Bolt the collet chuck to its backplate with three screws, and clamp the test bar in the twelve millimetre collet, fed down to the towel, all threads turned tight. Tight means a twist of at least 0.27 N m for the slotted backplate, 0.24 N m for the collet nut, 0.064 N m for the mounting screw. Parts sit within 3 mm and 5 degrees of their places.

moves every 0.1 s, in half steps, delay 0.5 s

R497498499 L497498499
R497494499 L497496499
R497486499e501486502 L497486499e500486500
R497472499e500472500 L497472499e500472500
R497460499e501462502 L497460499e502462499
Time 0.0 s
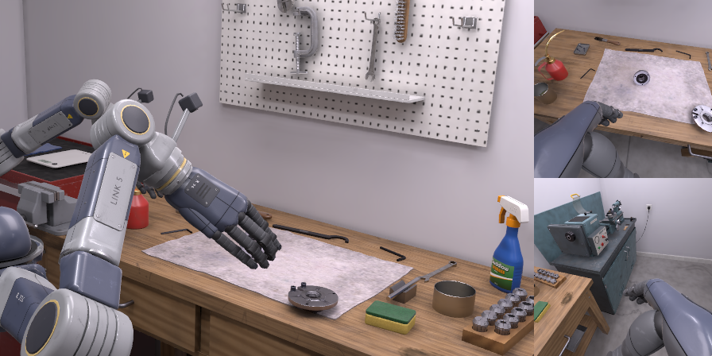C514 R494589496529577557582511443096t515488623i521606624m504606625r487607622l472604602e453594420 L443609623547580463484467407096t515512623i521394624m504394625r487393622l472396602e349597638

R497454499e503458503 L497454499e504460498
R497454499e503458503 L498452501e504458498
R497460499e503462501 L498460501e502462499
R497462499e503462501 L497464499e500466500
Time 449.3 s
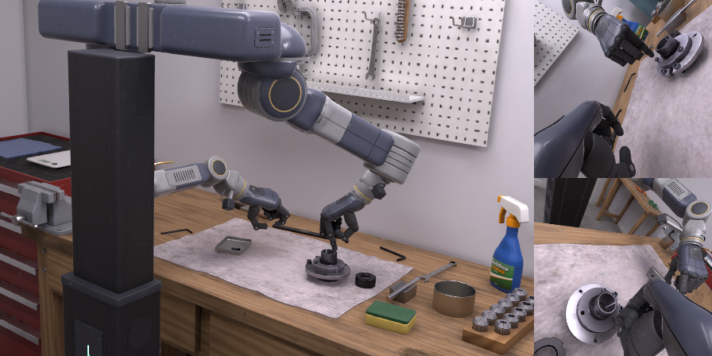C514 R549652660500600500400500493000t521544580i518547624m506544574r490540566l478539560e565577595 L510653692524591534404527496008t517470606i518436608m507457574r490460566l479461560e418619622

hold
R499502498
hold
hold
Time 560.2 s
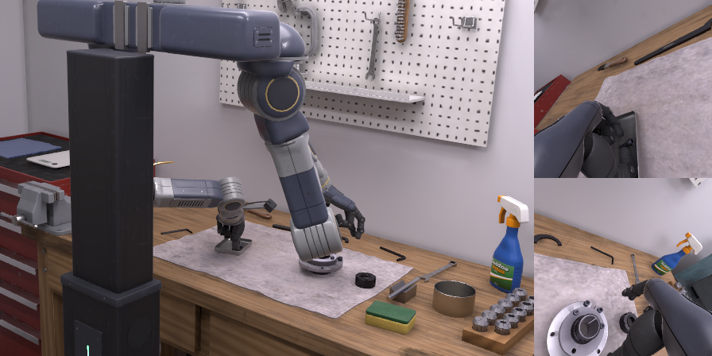C514 R548643656500600500595500532096t515488623i523604625m506606625r490540566l479539560e529614572 L487670696500599512500512401009t517471606i518438607m507457574r490460566l478460559e415619628

hold
L495500498
L497500497500502500500
hold
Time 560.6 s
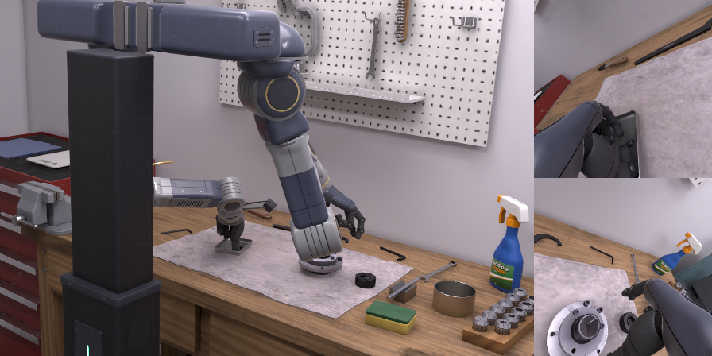C514 R548643656500600500595500532096t515488623i523604625m506606625r490540566l479539560e529614572 L486670695500599512500512401008t518470606i518438607m507457574r490460566l479461559e414619628

hold
hold
L499498498
L499496498t499500501
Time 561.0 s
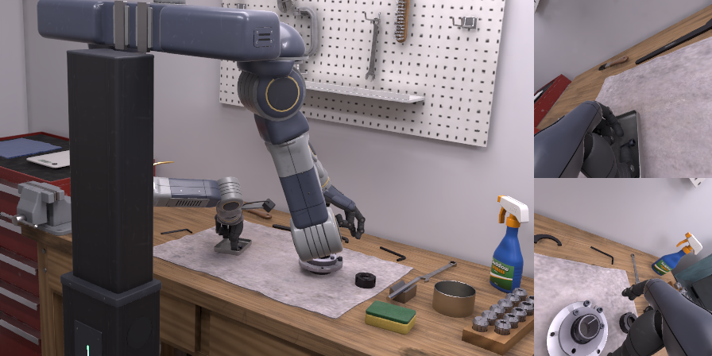C514 R548643656500600500595500532096t515488623i523604625m506606625r490540566l479539560e529614572 L486670695500599512499512401008t518470606i518438607m507457574r490460566l479461559e413619629

L497494499
L497494497
L496496495t500498499
L495498498500498500500
L493500499
L495502498
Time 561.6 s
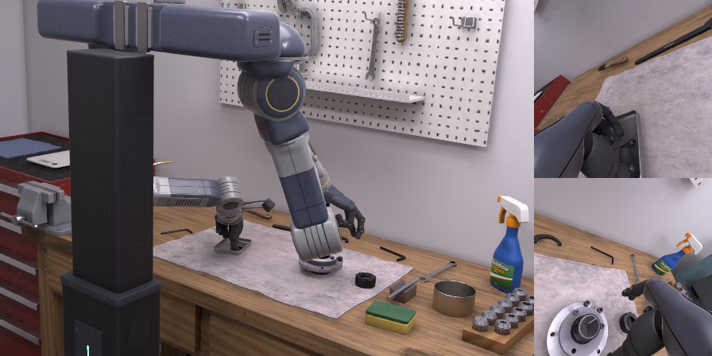C514 R548643656500600500595500532096t515488623i523604625m506606625r490540566l479539560e529614572 L486670695500599512499512401008t517470607i518438607m507457574r490460566l479461559e413619630

L497502499t500499500
L499504498
hold
hold
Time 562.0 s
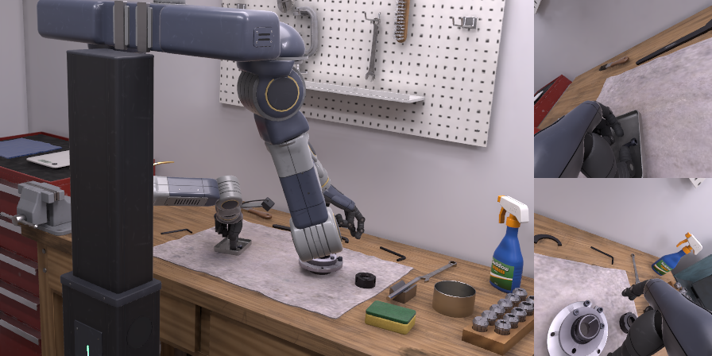C514 R548643656500600500595500532096t515488623i523604625m506606625r490540566l479539560e529614572 L485669695500599512500512401006t517469606i518438607m507457574r490460566l479461559e412619631

hold
hold
hold
L497500499
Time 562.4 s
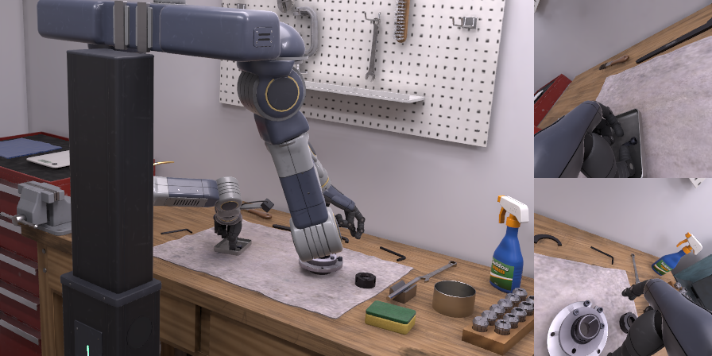C514 R548643656500600500595500532096t515488623i523604625m506606625r490540566l479539560e529614572 L485670695500599512500512401005t517468606i518438607m507457574r490460566l479461559e411619631

L497502499
L499504498
hold
L497504499
Lt501501501
hold
L497502499
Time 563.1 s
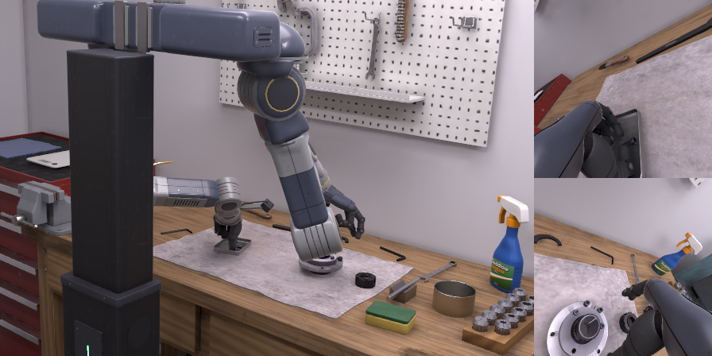C514 R548643656500600500595500532096t515488623i523604625m506606625r490540566l479539560e529614572 L485670695500599512500512401005t517468606i518438607m507457574r490460566l479461559e411618631

hold
Lt500496501i500504500
hold
Li501505501
Li500505500
Li500505500
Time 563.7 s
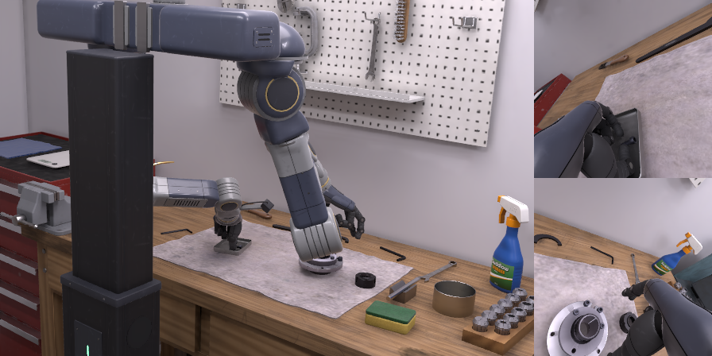C514 R548643656500600500595500532096t515488623i523604625m506606625r490540566l479539560e529614572 L485670695500599512500512401004t518467606i518438607m507457574r490460566l479461559e412619631

Lt500504501i501505500
Lt500502500i500501499
Lt500499499i500502498m500500498r500499498l500500498
Li500501498m500500497r500500497
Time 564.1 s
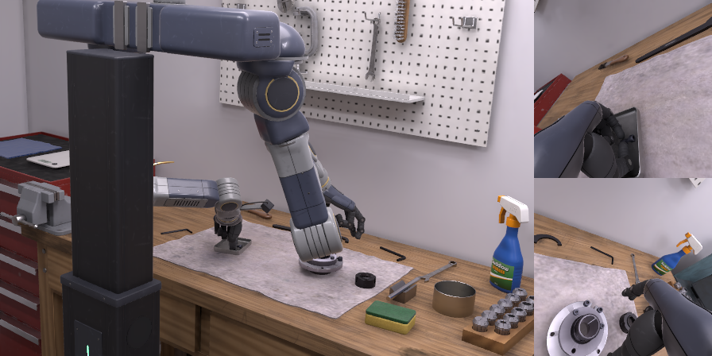C514 R548643656500600500595500532096t515488623i523604625m506606625r490540566l479539560e529614572 L485670695500599512500512401000t517463606i519443608m507457574r490460566l479461559e411619631

L497504499t501497499i501503499m500500497r500500497l501500497
Lm500500497r500500497
L497504499m500500497r500500497l501499498
Lm500500497r500500497l500500498
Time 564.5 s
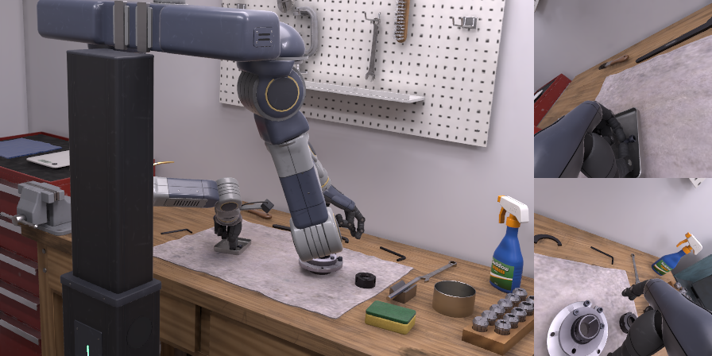C514 R548643656500600500595500532096t515488623i523604625m506606625r490540566l479539560e529614572 L485670695500599512500512401000t518464605i519446608m507457574r490460566l479461559e411619631

Lt500498500m500500497r500500497l500500498
Lm500500497l500500498
hold
Lm500499498r500499499l500499499
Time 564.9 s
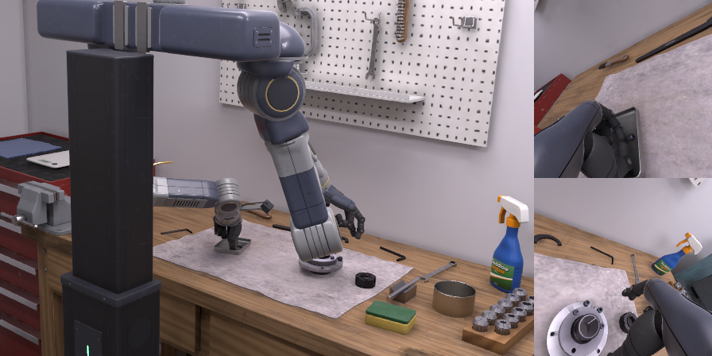C514 R548643656500600500595500532096t515488623i523604625m506606625r490540566l479539560e529614572 L485671695500599512500512401000t518463605i520447607m507457570r490460562l479461556e411618631

hold
hold
L499498498r499499499l500499499
hold
L499494498t501497500r500499499
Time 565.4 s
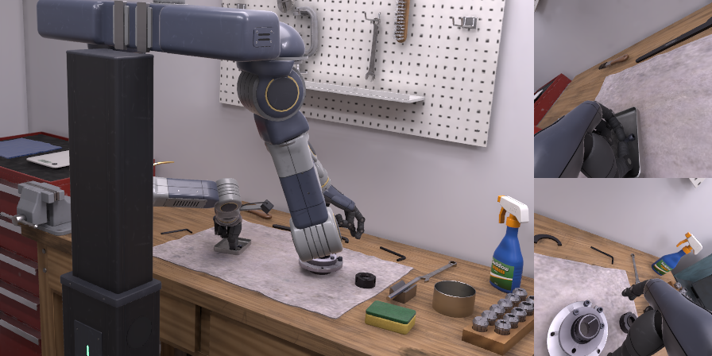C514 R548643656500600500595500532096t515488623i523604625m506606625r490540566l479539560e529614572 L485671695500599512500512401000t518463605i520447607m507457565r490460559l479460553e411618631

L497488499i500503498
L497480499i500504498
L498474496
L499470498
L497468499
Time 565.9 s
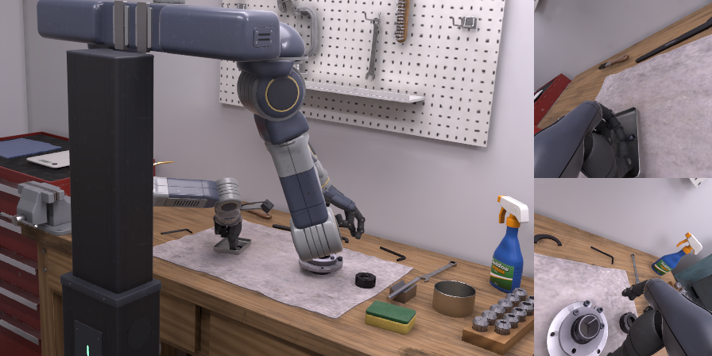C514 R548643656500600500595500532096t515488623i523604625m506606625r490540566l479539560e529614572 L485670695500599512500512401000t518463605i520447608m507456564r490459558l478459552e411619631

L499472498
L499480498t500496498
hold
hold
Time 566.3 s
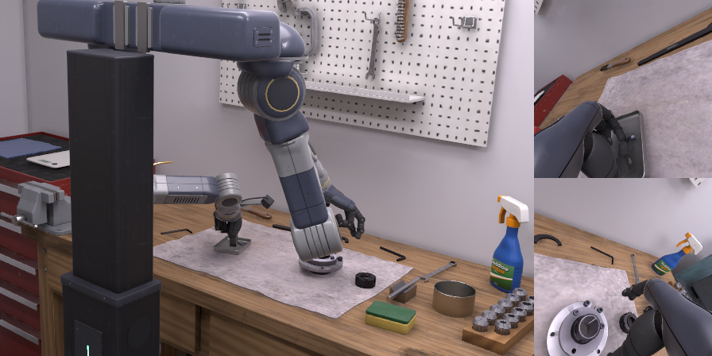C514 R548643656500600500595500532096t515488623i523604625m506606625r490540566l479539560e529614572 L485666695500599512500512401000t518463606i519447608m507456564r490458557l478459552e411618632

hold
hold
hold
hold
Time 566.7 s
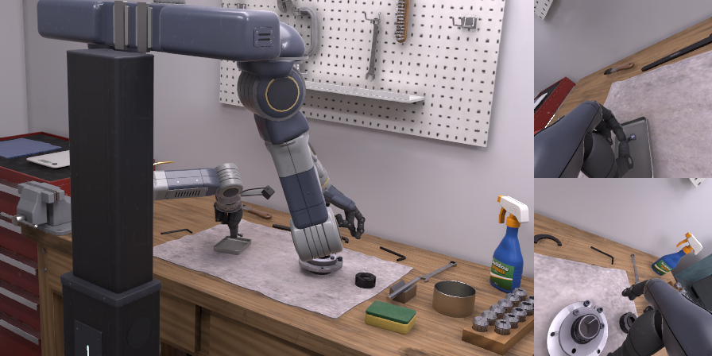C514 R548643656500600500595500532096t515488623i523604625m506606625r490540566l479539560e529614572 L485661695500599512500512401000t518462606i519447608m507456564r490458557l478459552e412619631

hold
hold
hold
hold
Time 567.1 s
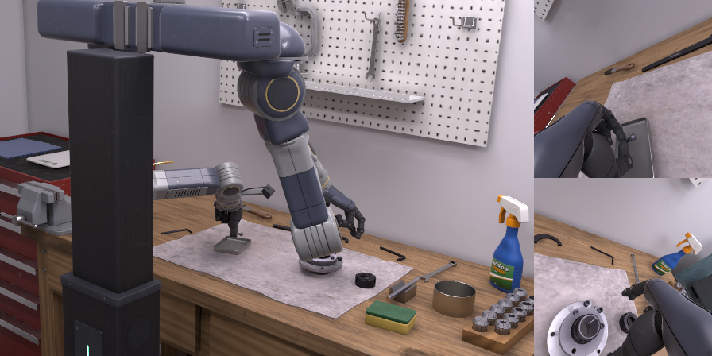C514 R548643656500600500595500532096t515488623i523604625m506606625r490540566l479539560e529614572 L485661695500599512500512401000t518462606i519447608m507456564r490458557l478459552e412619631

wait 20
R501494497503496503500t500509501i500496500m500494500 L506494493500502496500
R504488498507492506500t500516501i500489500m500487500 L519490488498504490500
R508480499510486509500t500515501m500487501 L535486479496508484500
R514472497513478512500t500513500i501494498m500487500 L549480472493512477500
R517466495516474513500t500513500i501491499m500488500 L560476467491514471500
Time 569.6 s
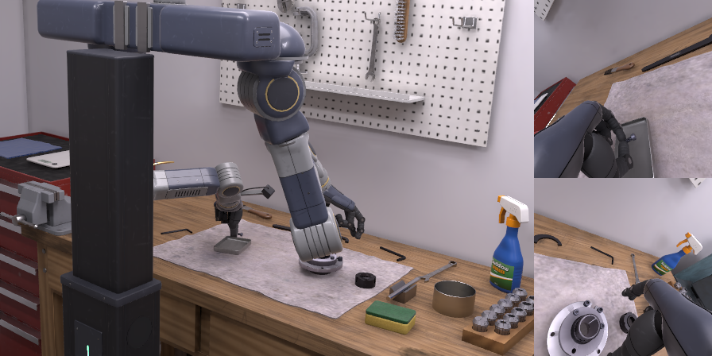C514 R548643656500600500595500532096t515488623i523604625m506606625r490540566l479539560e529614572 L485661695500599512500512401000t518462606i519447608m507456564r490458557l478459552e412619631

R518462497517472515500t500514500i500487500m500488500 L566474465490514470500
R519462499518470517500t500512500i500487500m500488500 L569474463490514470500
R522462500519470516500t500510500i500488500m500488500 L570474465489514468500
R520462501519470516500t500509500i500488500m500488500 L570474465489516468500
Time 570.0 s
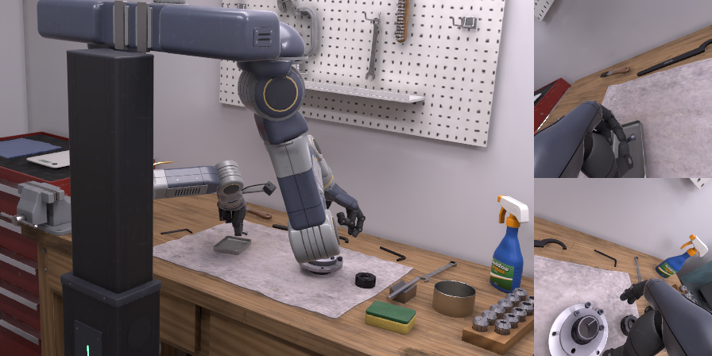C514 R549641656495600504593503537076t515502624i523593626m506594625r490540566l479539560e527615569 L490659693507599510497511401000t518462606i519447608m507456564r490458557l478459552e411619632

R519462499517470515500t500509500i500488500m500488500 L568474466489516468500e521500478
R519464499517470515500t500500499i500499500m500499500 L567476464489514468500e524500479
R517464500518470517500t500506499i500498500m500497499r500501498l500501498 L568476466489514468500e528498478
R517462500518472518500t500499500m500499500r500501500l500501500 L570476465489514468500e531496476
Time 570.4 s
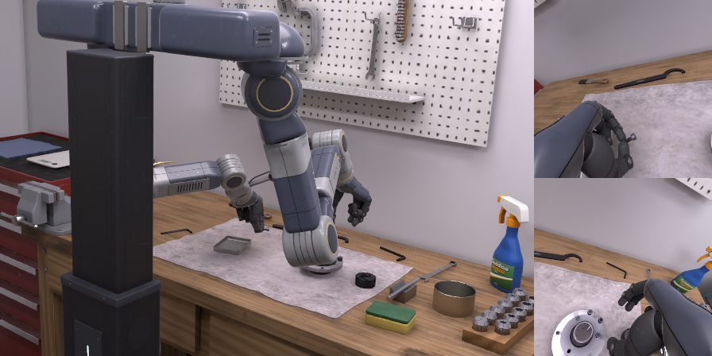C514 R553633656482597514582507557046t515518624i524580625m506579625r490540566l479539560e526615564 L505654685529596501488505401000t518462606i519447608m507456564r490458557l478459552e414619629

R517464500518472517500t500504499i500496499m500496499r500500499l500500499 L570476465491514467500
R513470501517474515500t500505499i499496499m500496499r500500497l501500497 L567478464490514470500
R508480503515478511500t500499500i500501500m501500500r500500501l501500501 L564476467491514471500
R498494505510486509500t500502500i500500501m500499500r500500501l500500501 L554474474492512475500e540492477
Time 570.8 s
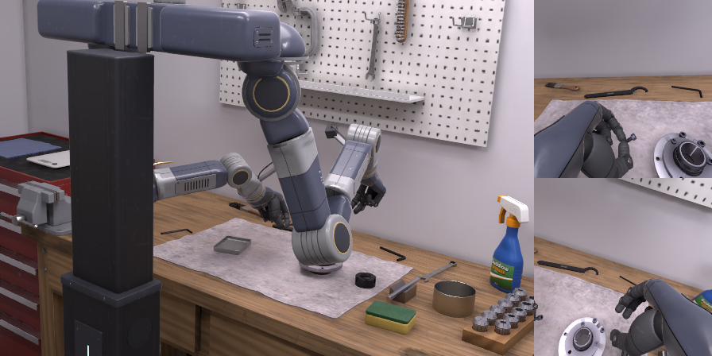C514 R557625657467592520565507575024t515527624i524567625m506566625r490540566l479539560e532613562 L522648677551585488477500403000t518462606i519447608m507456564r490458557l478459552e419619624

R488508507507492506500t500499501i500499501m500501501r500500503l500500502e504498498 L541474479495508483500e540490475
R481518508t500501500i500499500m500499500r500500501 L528476484498504490500e535488475
R481520506t500505499i500497499m500497499r500500498l500500498 L517478489
R484516504t500501500i500499500m500499500r500499500l501500500 L508484493
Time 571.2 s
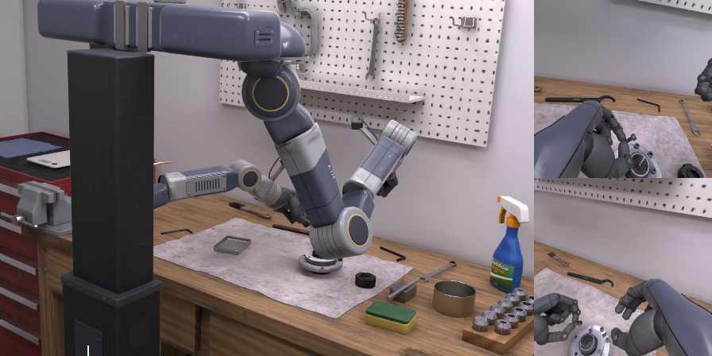C514 R561617657450583523545502589017t515531623i523564624m506563624r490540563l479539557e541609561 L541641668569568474465499406000t518462606i519447608m507456564r490458557l478459552e429617618

R488510503t500504499i500497499m500499499r500500499l500500499 L503488497
Rt500497501i500500501m500502501r500500501l500500501
Rl500500501 L497498499
Rr500500501
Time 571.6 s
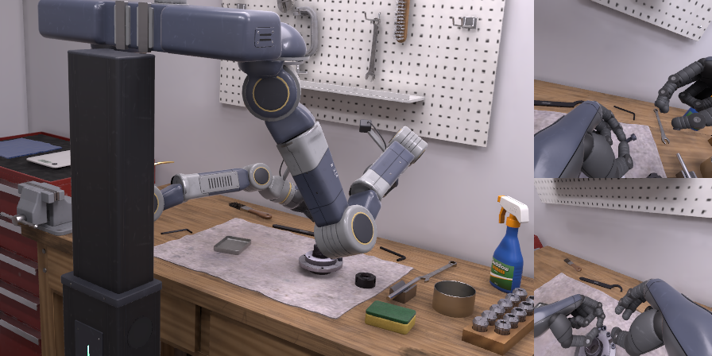C514 R559618659446580524540500592018t515531624i523564625m506563625r490540566l479539559e541609561 L550636664574559468460500408000t518462606i519447608m507456564r490458557l478459552e435616613

hold
hold
L497498499
R496498500
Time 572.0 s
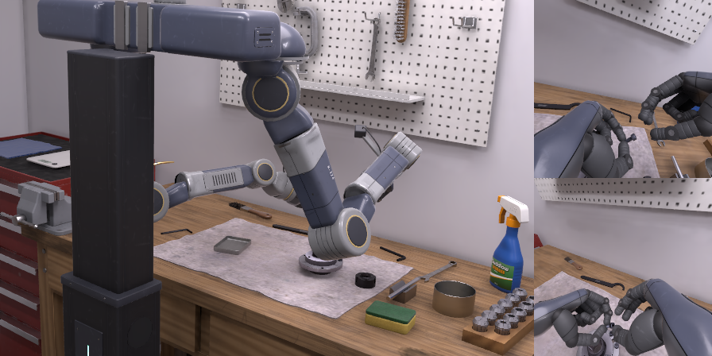C514 R557621659446580524540500592013t515534623i524562625m506562624r490540565l478539558e538610561 L551634663574559468460501408000t518462606i519447608m507456564r490458557l478459552e437615612

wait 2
R494506502500498504500
R495514504501498508500
R495520504503498512500 Lt499496498
R491526506504498516500
R488522507505498511500
R487516505
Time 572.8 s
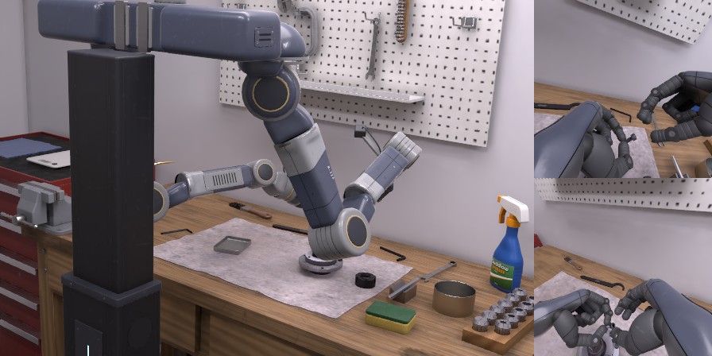C514 R557621659446581524540500591017t515531624i524563626m506563625r490540566l479539559e538610561 L551634663574559468460501408000t518462606i519447608m507456564r490458557l478459552e437615612

R488510503500500500500
R490506502
hold
hold
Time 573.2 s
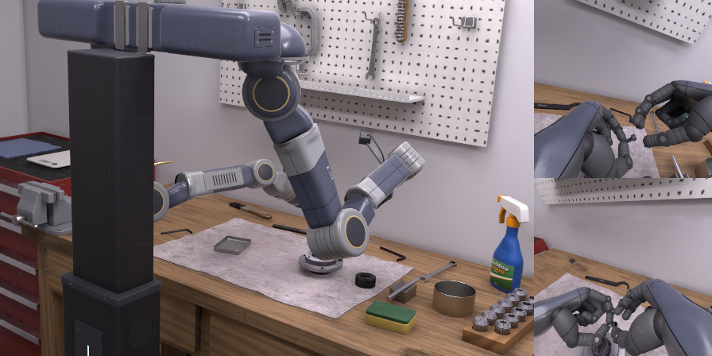C514 R556626660438575524539502592017t515531624i524563626m506563625r490540566l479539559e537611562 L551634663574559468460501408000t517462606i519447608m507456564r490458557l478459552e437615612

hold
Rt500505500i500493499m500495500
hold
Ri500494500m500495500
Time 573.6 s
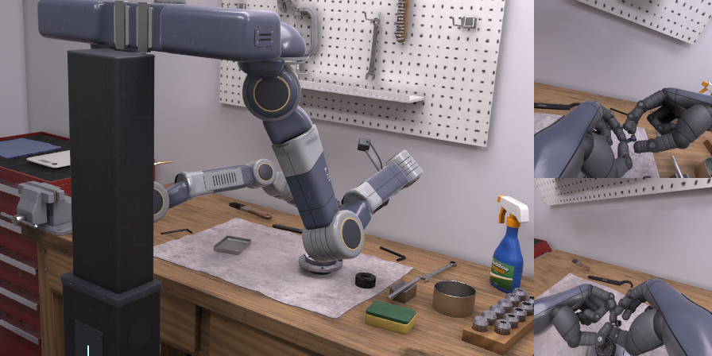C514 R554628662437573525538502592017t515531624i524563626m506563625r490540566l479539559e536611562 L551634663574559468460501408000t517462606i519447608m507456564r490458557l478459552e437615612

Ri500496500m500495500
Rt500499500i500495500m500495500
Ri500495500m500495500
Rt500502500i500499500m500499500
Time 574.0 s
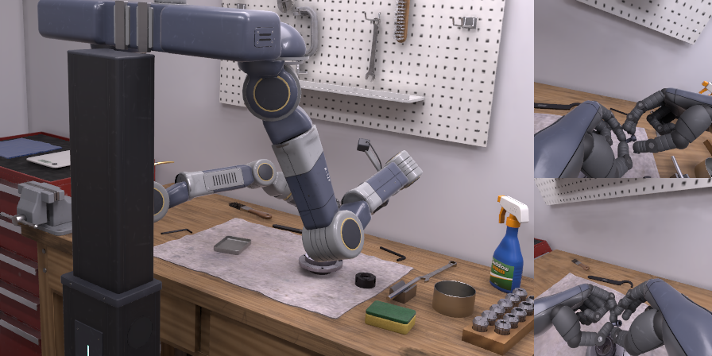C514 R554628662437573525538502592015t515532624i524561626m506562625r490540566l479539559e536612562 L551634663574559468460501408000t517462606i519447608m507456564r490458557l478459552e437615612

Rt500507499i499499499m500499499r500500499l500500499
Rr500500497l501500497
Rt501507498i499497499m500497498
Rr500500497l501500497
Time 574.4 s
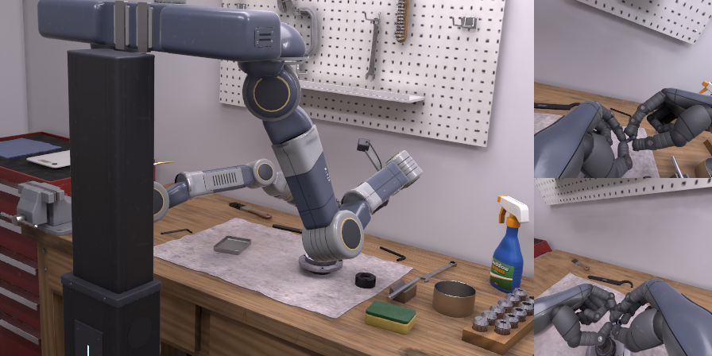C514 R554628662437573525538502592005t515534624i524554626m506555625r490540566l479539559e536611562 L551634663574559468460501408000t517462606i519447608m507456564r490458557l478459552e437615612

Rr500500497l500501498
Rr500501498
Rr500501498l500501499 Lt500498499i500502499
Rl500501499 Lt500501500i500501500
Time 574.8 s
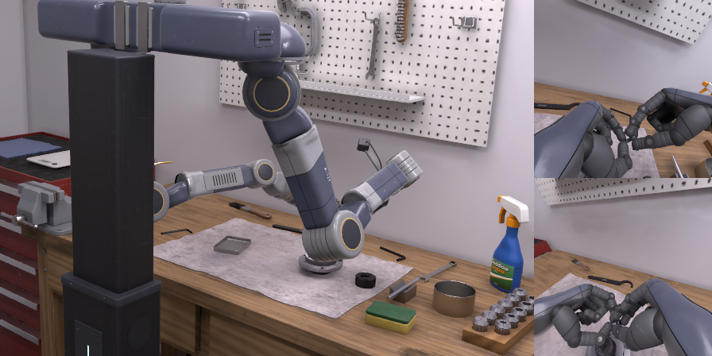C514 R554628662437573525538502592003t515536625i523553625m506554625r490540565l479539558e536611562 L551634663574559468460501408000t517462606i519447608m507456564r490458557l478459552e437615612

Rr500501498 Lt500502500i500498500
Rl500500499 Lt500503500i500497500
Lt500504500i499495500
Lt500507501i499491499m500501504r500501504l500500502
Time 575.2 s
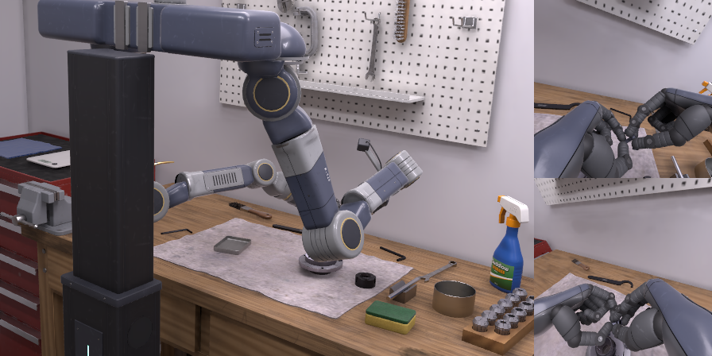C514 R554628662437573525538502592002t515536624i523553626m507554625r490541561l479540555e536612562 L551634663574559468460501408000t517462606i519447608m507456564r490458557l478459552e437614612

Lt500504500m500501507l501502505
Lm500501507l500501504
Lm500500505r500500502l500500503
Lm500500503r500500502l500500502
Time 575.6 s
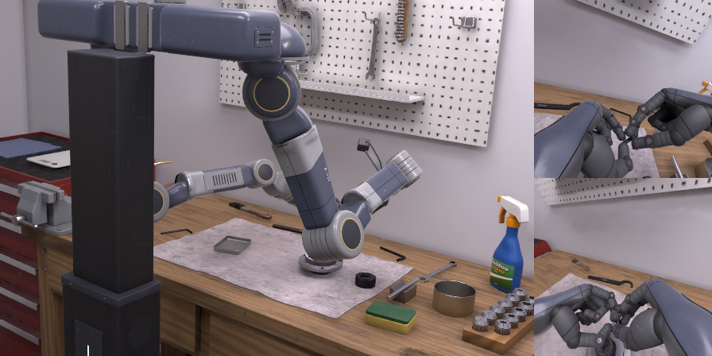C514 R554628662437573525538502592002t515536624i523553626m507554625r490542559l478541554e536611562 L551634663574559468460501408001t517465606i519443608m507456564r490458557l478459552e437615612

hold
Lr500500502l500500501
Lr500500502l500500501
Lm500499501r500500502
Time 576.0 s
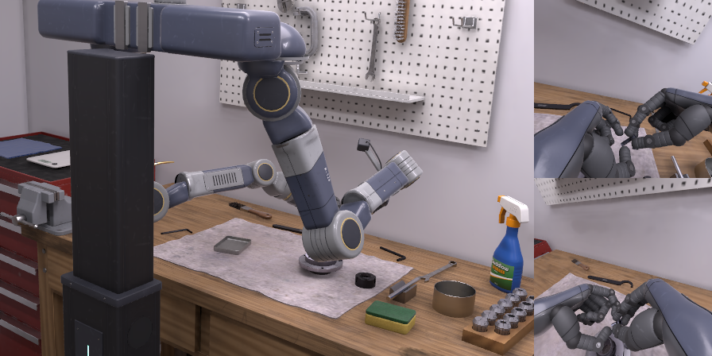C514 R554628662437573525538502592002t515536624i523553626m507554625r490542559l478541554e536611562 L551634663574559468460501408008t517469606i518436607m507457572r490459562l478460556e437615612

hold
Lr500501501l501501501
hold
L496498500
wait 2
Rt499506499m500498500
hold
L496498500
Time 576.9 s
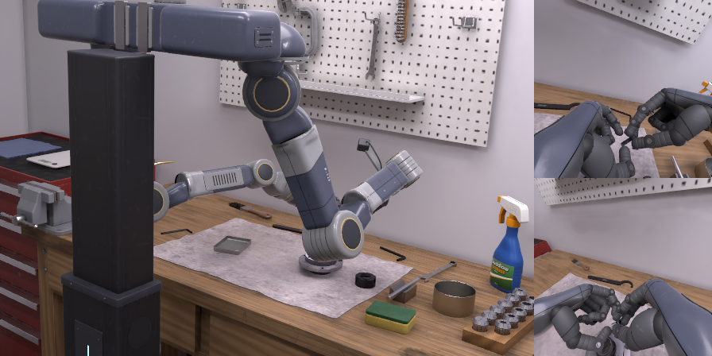C514 R554628662437573525538502592002t515536624i523553626m507554625r490542559l478541554e536611562 L551634663574559468460501408008t517469606i518436607m507456574r490460566l479461559e437615612

L492496501
R497498499t501505498 L488492503
R499496498 L481486506
R501494497 L476482510
R505490496 L474480511
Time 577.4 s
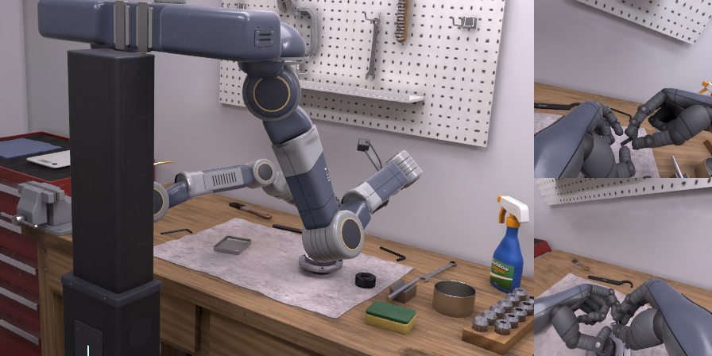C514 R554628662437573525538502592002t514537625i523553626m507554626r490542559l478541554e536611562 L551634663574559468460501408008t517469606i518436607m507456574r490460566l479461559e437615612

R506486493 L473480509
R510484492 L479484506
R510482492 L486490503
R507486495 L492494501
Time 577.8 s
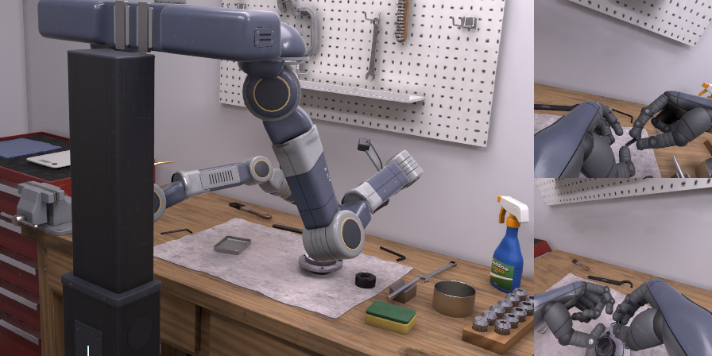C514 R555628661437573525538502592002t514537624i523553626m507554626r490542559l478541554e536611562 L548632664574559468460501408008t517469606i518436607m507456574r490460566l479461559e436615612

R503492497 L496498500
R499496498i500497499m499496498r500500501
hold
hold
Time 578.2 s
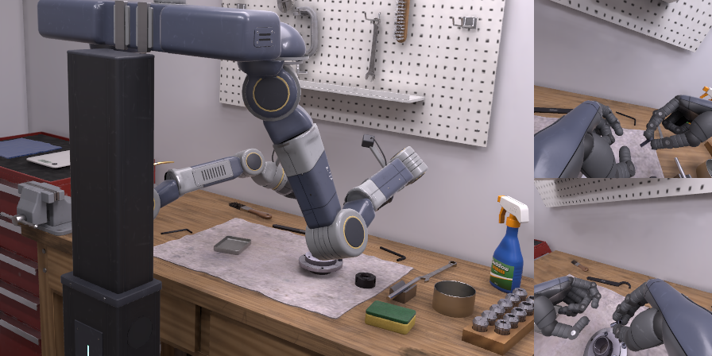C514 R557625660437573525538502592002t514537624i523553626m507554626r490542559l478541554e537611562 L544628666574559468460501408008t517469606i518436607m507456574r490460566l479461559e432616614

hold
L495502498
L490510496504504505500
L480520493513508510500e478508520
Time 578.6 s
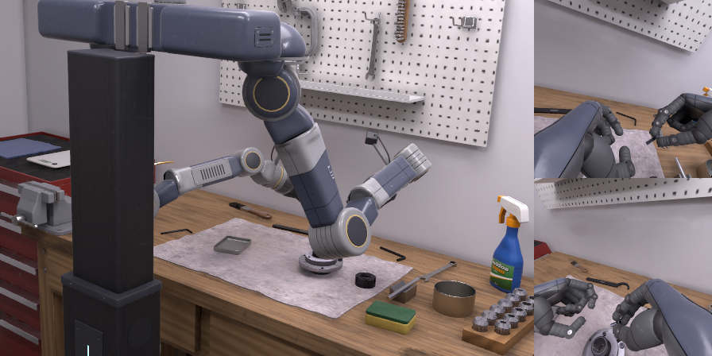C514 R558624659437573525538502592001t514537624i524553626m506554625r490542559l478541554e539610562 L544628666574559468460501408008t517469606i518436607m507456574r490460566l479461559e432616614

L470528491519510516500e463510530
L463534489524512521500e454508536
L456542492529516523500
Rt502504499m500498499 L448548493534520525500
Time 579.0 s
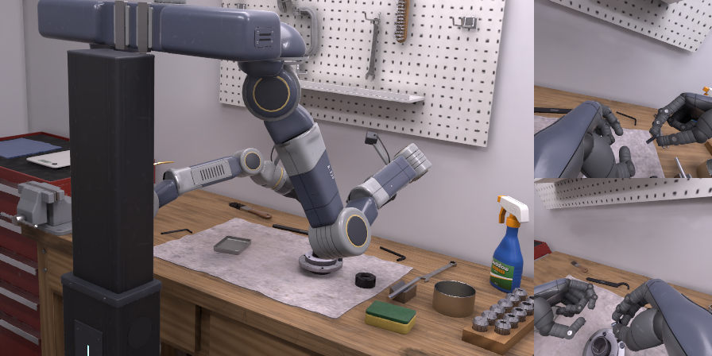C514 R558624659437573525538502592001t515537624i524553626m506553625r490542560l478541554e539610562 L543629666574559468460501408008t517469606i518436607m507456574r490460566l479461559e431616614

L440546496537522528500
L434544503540522529500
L432540508542522530500
L432534514544524529500
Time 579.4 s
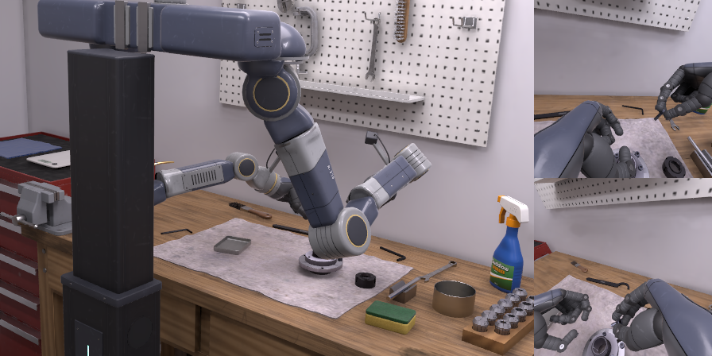C514 R558624660437573525538502592001t515537624i524553626m506553625r490542560l478541554e539610562 L537636664562573473452509413008t517469606i518436607m507456574r490460566l479461559e424618620

L436528517545524525500
L439520520542524524500e454470573
L444514523539524523500e461464574
Rt500505498i499496498 L451508524538522519500e470462568
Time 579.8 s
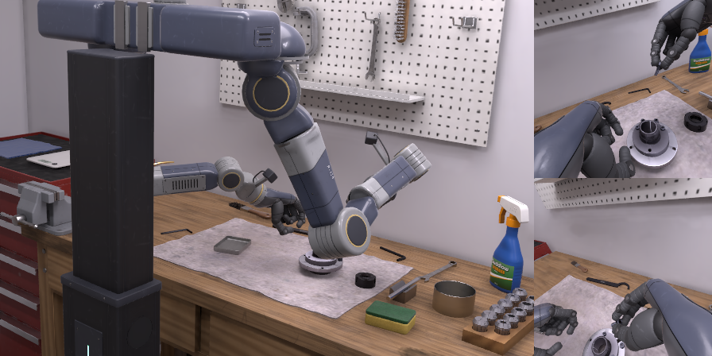C514 R558624660437573525538502592001t516537624i524553626m506553625r490542560l478541554e539610562 L523647665541590489435521427008t517469606i518436607m507456574r490460566l479461559e409618635

L459502521532518515500e475464562
L466498518527516513500e482468552
Rt500506499r499500499 L474496517521514509500e488472539
L482498509516510507500e493480526
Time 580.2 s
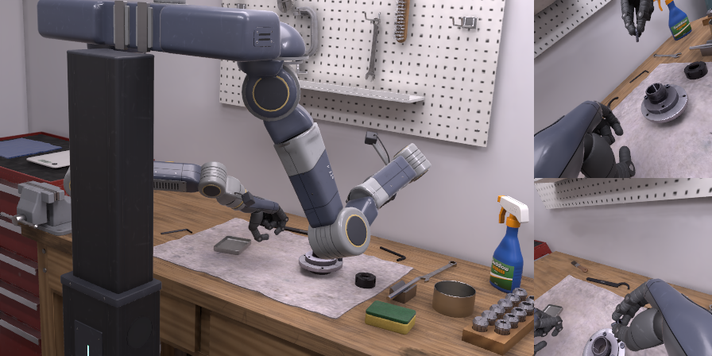C514 R558624660437573525538502592001t516537624i524553626m506553625r490542560l478541554e539610562 L508653671523596515419527448008t517469606i518436607m507456574r490460566l479461559e397612651

L489498505e498488516
Rt501506498 L496500500503502501500
L497500499
hold
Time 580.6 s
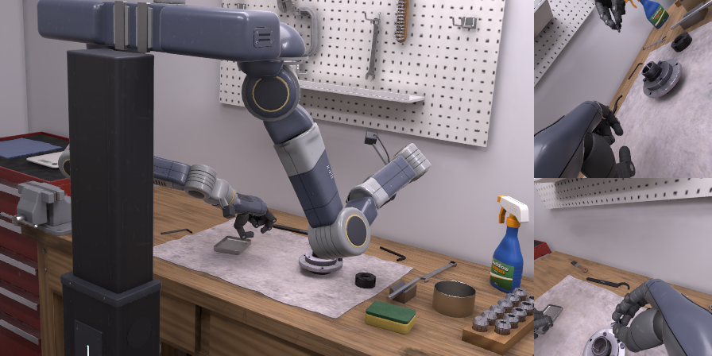C514 R558624660437573525538502592001t515537624i524552625m506553625r490542560l478541554e539610562 L500653676516592535410528467008t517469606i518436607m507456574r490460566l479461559e391604664

hold
R495500498501496497500
R491502499500492494500
R485506500501486487500
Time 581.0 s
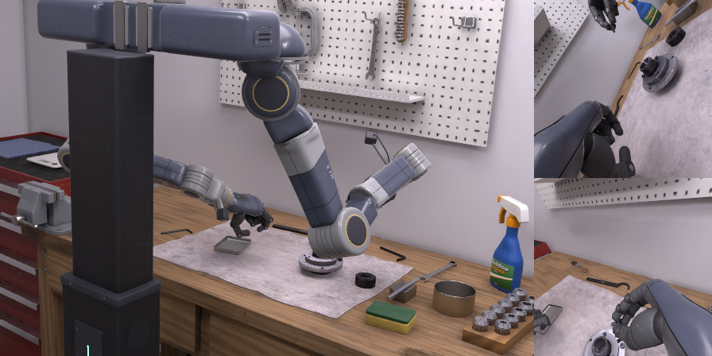C514 R558624660437573525538502592001t515537624i524552625m506553625r490541559l478540553e539610562 L498653678515591539408527472008t517469606i518436607m507456574r490460566l479461559e390601668

R480508499501482482500
R476510499502478480500
R474512500504474477500
R473514498503474475500
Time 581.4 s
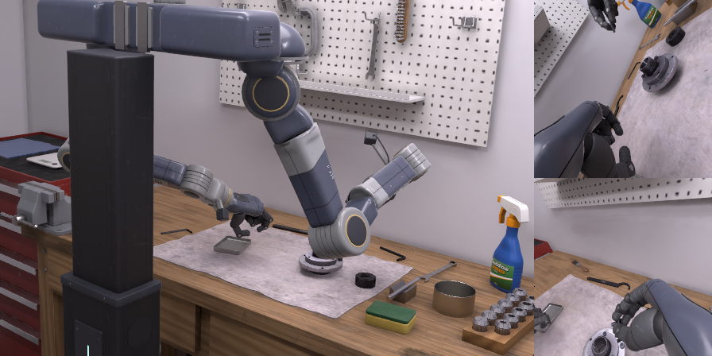C514 R558624660437574523536501593000t515537624i524552625m506553625r490541559l478540553e539610562 L498653678515591539408527472008t517469606i518436607m507456574r490460566l479461559e390601668

R473514498503474475500
R471512499504474477500e508496499
R472512501503474475500
R473514498503474475500
